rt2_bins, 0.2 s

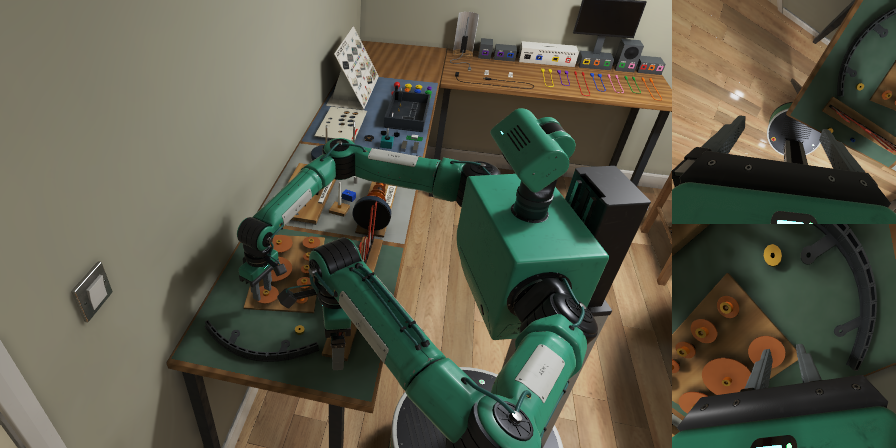R 678 -156 80, 0 -1 -100, 64 77 -1, 36. L 512 211 304, 0 0 -100, 0 -100 0, 110. Base. Camera 582 867 1116, -8 -78 -62, -99 10 1

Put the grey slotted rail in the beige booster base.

0 136 171 124 127 129 151 172 128 128 128 128 128 128 0 128 128 128
